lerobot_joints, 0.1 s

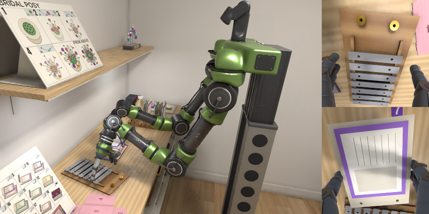R joints -23 25 89 -17 -78 -159, 633 -29 65, -1 -4 -100, -100 1 1, 126, tips 0 -72 146, 12 73 147, -12 73 146. L joints -9 16 101 -40 -104 -110, 573 216 56, 7 -2 -100, 26 97 0, 126, tips 0 79 144, 12 -77 144, -12 -78 145. Torso joints 564. Base. Camera 155 1094 760, 17 -92 -36, -98 -20 6
{"right_j1.pos": -22.8, "right_j2.pos": 25.4, "right_j3.pos": 89.1, "right_j4.pos": -16.9, "right_j5.pos": -78.4, "right_j6.pos": -159.3, "right_grip.pos": 100, "right_thumb_x.pos": 0.0, "right_thumb_y.pos": -72.5, "right_thumb_z.pos": 145.6, "right_index_x.pos": 11.5, "right_index_y.pos": 72.6, "right_index_z.pos": 146.5, "right_middle_x.pos": -11.5, "right_middle_y.pos": 72.8, "right_middle_z.pos": 145.7, "left_j1.pos": -8.6, "left_j2.pos": 16.2, "left_j3.pos": 101.3, "left_j4.pos": -40.5, "left_j5.pos": -103.9, "left_j6.pos": -109.9, "left_grip.pos": 100, "left_thumb_x.pos": 0.0, "left_thumb_y.pos": 78.6, "left_thumb_z.pos": 143.6, "left_index_x.pos": 11.5, "left_index_y.pos": -77.3, "left_index_z.pos": 144.5, "left_middle_x.pos": -11.5, "left_middle_y.pos": -77.8, "left_middle_z.pos": 144.6, "t1.pos": 563.6, "forward.pos": 0.0, "left.pos": 0.0, "turn_left.pos": 0.0}

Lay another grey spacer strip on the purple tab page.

{"right_j1.pos": -24.1, "right_j2.pos": 25.7, "right_j3.pos": 87.5, "right_j4.pos": -18.2, "right_j5.pos": -77.4, "right_j6.pos": -157.9, "right_grip.pos": 90, "right_thumb_x.pos": 0.0, "right_thumb_y.pos": -65.0, "right_thumb_z.pos": 148.6, "right_index_x.pos": 11.5, "right_index_y.pos": 66.1, "right_index_z.pos": 149.1, "right_middle_x.pos": -11.5, "right_middle_y.pos": 67.8, "right_middle_z.pos": 147.3, "left_j1.pos": -8.6, "left_j2.pos": 16.2, "left_j3.pos": 101.3, "left_j4.pos": -40.4, "left_j5.pos": -103.9, "left_j6.pos": -109.9, "left_grip.pos": 100, "left_thumb_x.pos": 0.0, "left_thumb_y.pos": 78.8, "left_thumb_z.pos": 143.5, "left_index_x.pos": 11.5, "left_index_y.pos": -77.8, "left_index_z.pos": 144.2, "left_middle_x.pos": -11.5, "left_middle_y.pos": -77.8, "left_middle_z.pos": 144.2, "t1.pos": 563.7, "forward.pos": -0.1, "left.pos": -0.1, "turn_left.pos": 0.0}
